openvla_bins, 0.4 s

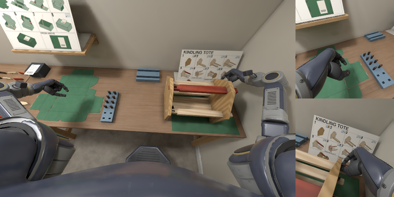R 478 -112 691, -37 34 86, 13 -90 41, 0, tips 16 39 124, 17 57 125, 7 45 63, -10 43 56, -22 42 51. L -490 -35 636, 50 46 74, -6 87 -50, 9, tips 15 -30 125, 15 -63 126, 6 -44 75, -10 -40 66, -22 -39 60. Base. Head 4 60. Camera 1605, 0 -50 -87

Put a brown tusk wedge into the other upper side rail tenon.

129 130 138 119 123 130 1 128 128 128 128 128 128 128 128 128 128 128 128 128 128 128 128 128 128 128 128 128 23 128 128 128 128 128 128 128 128 128 128 128 128 128 128 128 128 128 128 128 128
